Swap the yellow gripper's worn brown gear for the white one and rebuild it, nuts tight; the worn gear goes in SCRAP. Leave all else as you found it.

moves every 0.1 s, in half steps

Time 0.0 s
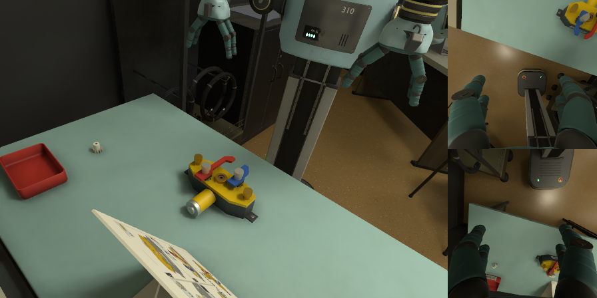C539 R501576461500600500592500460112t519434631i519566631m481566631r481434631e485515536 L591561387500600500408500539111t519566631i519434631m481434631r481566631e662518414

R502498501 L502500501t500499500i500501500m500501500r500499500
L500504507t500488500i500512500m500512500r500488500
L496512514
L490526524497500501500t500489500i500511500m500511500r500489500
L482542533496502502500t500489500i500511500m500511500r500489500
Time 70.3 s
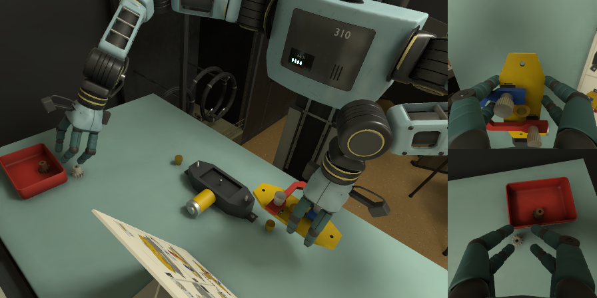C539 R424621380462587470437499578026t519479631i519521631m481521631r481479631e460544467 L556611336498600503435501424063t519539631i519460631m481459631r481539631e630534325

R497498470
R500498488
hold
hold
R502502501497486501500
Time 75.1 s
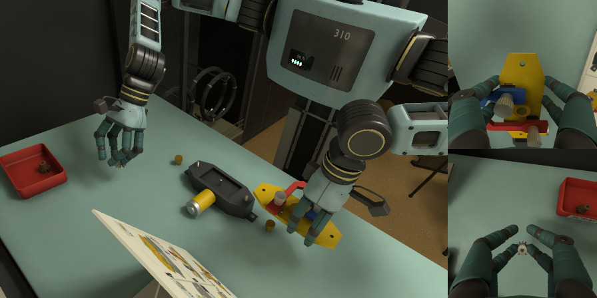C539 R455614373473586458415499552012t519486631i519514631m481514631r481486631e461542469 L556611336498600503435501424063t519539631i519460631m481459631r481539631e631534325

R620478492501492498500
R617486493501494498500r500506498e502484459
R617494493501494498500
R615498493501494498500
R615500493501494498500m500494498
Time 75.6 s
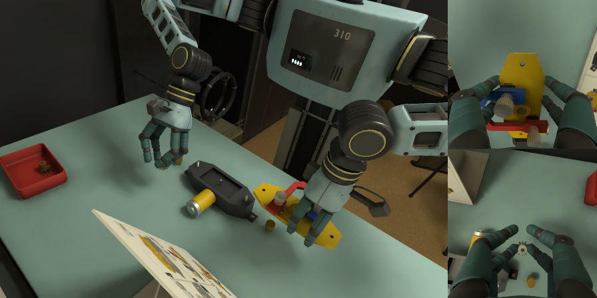C539 R480611371475587457413499549012t519486631i519514631m481514631r481486631e461539460 L556611336497600503435500424063t519539631i519460631m481459631r481539631e631534325

R615500493498494499500
R615500493498494499500
R612500494500494500500e522496419
R606500492501494498500e527496418
R586506494501494498500
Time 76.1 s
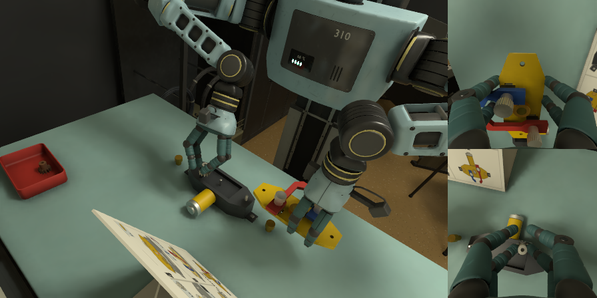C539 R505611369477587456411499545012t519486631i519514631m481514631r481486631e465538444 L556611336497600503435500424063t519539631i519460631m481459631r481539631e631534325

R562514498
R534516502
R515514502m500493497
R503508502r500506497
hold
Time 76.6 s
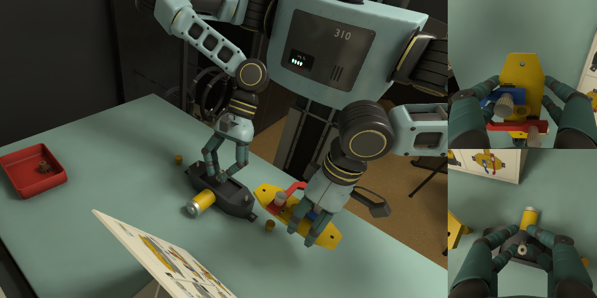C539 R513614369478587456410499543012t519486631i519514631m481514631r481486631e468540437 L556611336497600503435500424063t519539631i519460631m481459631r481539631e631534325

hold
hold
hold
Rr500507498
R498500503
Rm500494498
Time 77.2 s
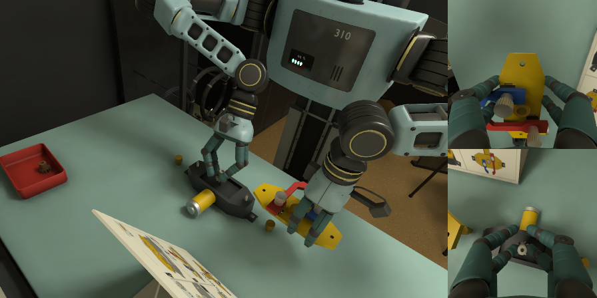C539 R513614368478587456410499543012t519486631i519514631m481513631r481486631e468540437 L556611336497600503435500424063t519539631i519460631m481459631r481539631e631534325

hold
hold
R501498506
R501498506498498499500
R501498506r500508498
R501500506
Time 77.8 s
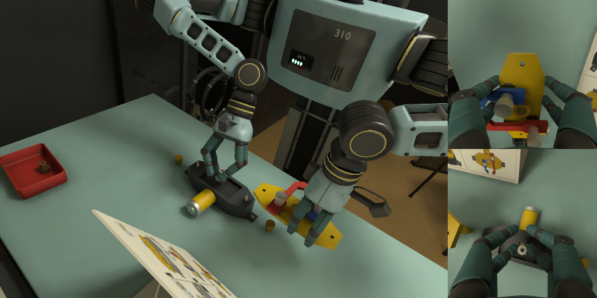C539 R512614369479587455410500543012t519486631i519514631m481514631r481486631e467540438 L556611336497600503435500424063t519539631i519460631m481459631r481539631e631534325

R502502504499498502500
R501504503
R501504503
R501504503
R501504503
